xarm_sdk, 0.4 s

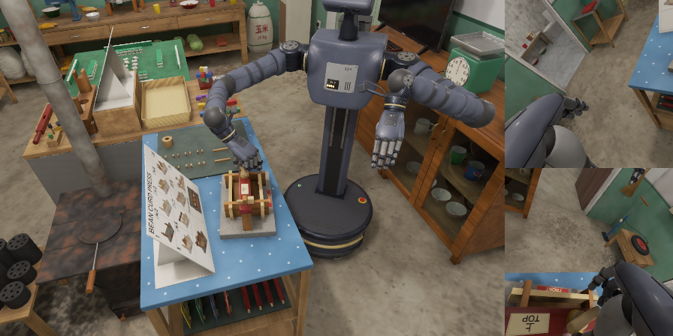R 605 -210 192, 1 -1 -100, 3 100 -1, 44, tips 12 5 124, 15 84 125, 6 43 75, -10 40 66, -21 39 59. L 520 200 297, 0 0 -100, -100 0 0, 96, tips 15 12 123, 21 -106 124, 4 -106 125, -13 -107 122, -28 -104 102. Base. Camera 1402 176 957, -68 -32 -65, -38 92 -5
right.set_servo_cartesian([605.4, -210.4, 192.1, -179.7, 0.6, 178.3])
right.set_gripper_position(388)
right.move_thumb(12.2, 5.1, 123.8)
right.move_index(14.8, 84.4, 125.2)
right.move_middle(5.9, 43.4, 74.5)
right.move_ring(-9.6, 40.2, 65.7)
right.move_little(-21.4, 39.1, 59.4)
left.set_servo_cartesian([520.2, 199.7, 296.8, 179.8, 0.0, -89.8])
left.set_gripper_position(850)
left.move_thumb(15.1, 12.0, 123.1)
left.move_index(21.1, -105.7, 124.2)
left.move_middle(4.0, -106.2, 125.3)
left.move_ring(-12.5, -106.9, 121.6)
left.move_little(-28.1, -104.4, 102.2)
base.move(0.0, 0.0, 0.0)

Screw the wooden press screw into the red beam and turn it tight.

right.set_servo_cartesian([596.1, -202.8, 192.9, -179.8, 0.5, 178.2])
right.set_gripper_position(278)
right.move_thumb(18.0, 9.1, 124.7)
right.move_index(14.8, 84.6, 125.2)
right.move_middle(6.0, 43.5, 74.6)
right.move_ring(-9.7, 40.5, 65.5)
right.move_little(-21.2, 39.1, 58.8)
left.set_servo_cartesian([520.0, 199.9, 297.0, 179.9, 0.0, -89.8])
base.move(-0.1, 0.0, 0.0)
